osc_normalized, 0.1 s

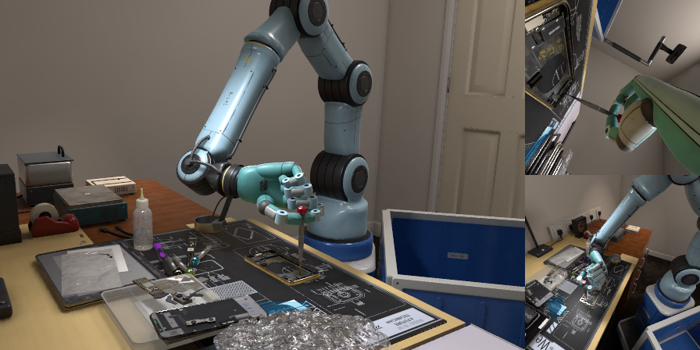R 275 514 115, -55 82 -14, -83 -55 6, 0, tips 22 45 127, 23 64 129, 8 53 75, -12 51 67, -26 49 61. Camera 180 1314 361, 21 -96 -21, -98 -21 2

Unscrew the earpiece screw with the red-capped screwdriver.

[0.009, 0.008, 0.001, 0.000, 0.000, -0.236, 1.00, 0.000, 0.000, 0.000, 0.000, 0.000, 0.000, 0.000, 0.000, 0.000, 0.000, 0.000, 0.000, 0.000, 0.000, 0.000]
